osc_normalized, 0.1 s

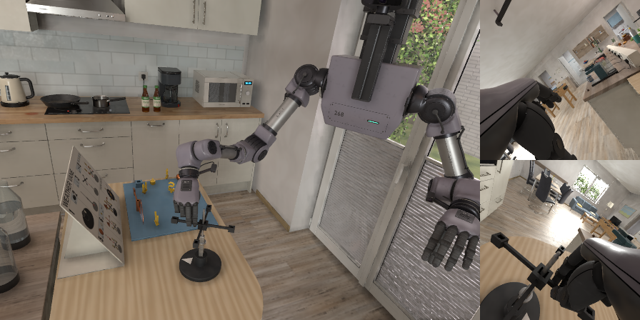R 603 -305 181, 6 13 -99, 79 60 13, 0, tips 15 39 123, 21 55 125, 5 52 125, -12 42 56, -28 39 51. L 499 313 332, 54 -9 -84, -82 16 -54, 96, tips 15 12 123, 26 -105 124, 5 -106 125, -16 -106 122, -40 -102 103. Base. Camera 1189 188 765, -78 -46 -42, -55 83 11

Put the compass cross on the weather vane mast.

[0.001, -0.001, -0.055, 0.000, 0.000, 0.000, 1.00, 0.000, 0.000, 0.000, 0.000, 0.000, 0.000, 0.000, 0.000, 0.000, 0.000, 0.000, 0.000, 0.000, 0.000, 0.000, 0.000, 0.000, 0.000, 0.000, 0.000, 0.000, -1.00, 0.000, 0.000, 0.000, 0.000, 0.000, 0.000, 0.000, 0.000, 0.000, 0.000, 0.000, 0.000, 0.000, 0.000, 0.000, 0.000, 0.000, 0.000]
